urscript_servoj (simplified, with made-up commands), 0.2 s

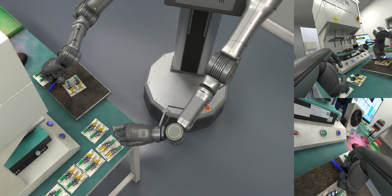R joints 9 43 101 6 -112 90, 502 -632 27, 0 0 -100, -4 -100 0, 9, tips 21 37 128, 21 75 130, 7 52 89, -12 48 79, -25 46 71. L joints 60 -12 23 86 -57 -72, 713 -256 104, -16 -71 -69, -41 68 -60, 14, tips 20 -33 128, 21 -79 129, 7 -52 89, -12 -48 79, -26 -47 71. Torso joints 717. Camera 1240 -37 1329, -49 -10 -86, -21 98 1
right: servoj([0.1657, 0.7483, 1.7712, 0.1029, -1.9493, 1.5678])
right: rq_move(235)
right: set_thumb([0.021, 0.037, 0.128])
right: set_index([0.021, 0.075, 0.130])
right: set_middle([0.007, 0.052, 0.089])
right: set_ring([-0.012, 0.048, 0.079])
right: set_little([-0.025, 0.046, 0.071])
left: servoj([1.0480, -0.2090, 0.4086, 1.4952, -1.0023, -1.2584])
left: rq_move(223)
left: set_thumb([0.020, -0.033, 0.128])
left: set_index([0.021, -0.079, 0.129])
left: set_middle([0.007, -0.052, 0.089])
left: set_ring([-0.012, -0.048, 0.079])
left: set_little([-0.026, -0.047, 0.071])
set_torso([0.717])

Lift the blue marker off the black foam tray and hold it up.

right: servoj([0.1561, 0.7254, 1.7482, 0.0768, -1.9179, 1.5645])
right: rq_move(236)
right: set_middle([0.007, 0.052, 0.088])
right: set_little([-0.025, 0.047, 0.071])
left: servoj([1.0487, -0.2092, 0.4071, 1.4961, -1.0022, -1.2594])
left: set_thumb([0.020, -0.032, 0.128])
left: set_ring([-0.012, -0.048, 0.078])
